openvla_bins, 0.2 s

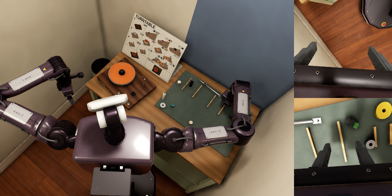R 505 40 1394, 8 33 94, 71 64 -29, 52. L -427 -24 1236, -6 47 88, 32 85 -43, 110. Base. Camera 1293, 6 -47 -88

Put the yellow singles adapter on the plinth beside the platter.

165 137 131 129 137 139 121 128 128 128 128 128 128 255 128 128 128
